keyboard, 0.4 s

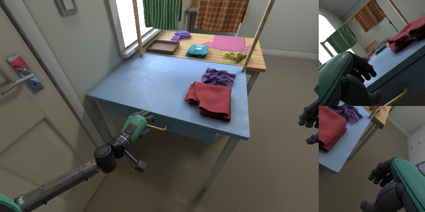R 372 311 217, 0 100 0, 43 0 90, 44, tips 15 17 124, 21 77 126, 4 76 126, -12 77 122, -27 79 109. L -57 462 365, 32 73 60, -36 68 -64, 31, tips 15 -24 124, 21 -70 125, 4 -71 126, -13 -71 122, -28 -73 109. Base. Head 14 36. Camera 1275, -3 69 72, 100 4 0

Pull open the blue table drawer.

R> x1 L> a14 f42 w14 i6 q6 l4
